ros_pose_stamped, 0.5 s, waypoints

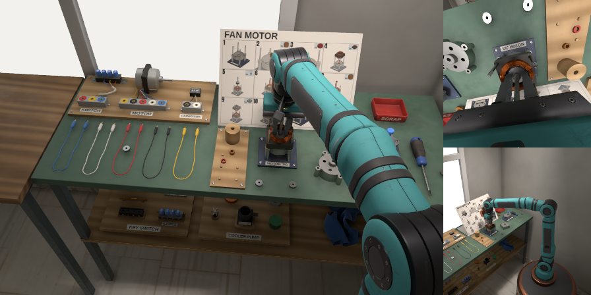R 531 382 99, 0 0 -100, -41 91 0, 21. Camera -212 151 882, 58 33 -75, 49 -87 -1
pose: {position: {x: 0.5305, y: 0.3820, z: 0.0986}, orientation: {x: -0.209, y: 0.978, z: 0.000, w: 0.001}}
gripper: {position: 0.0213}

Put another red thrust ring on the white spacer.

pose: {position: {x: 0.5307, y: 0.3822, z: 0.1256}, orientation: {x: -0.209, y: 0.978, z: 0.000, w: 0.002}}
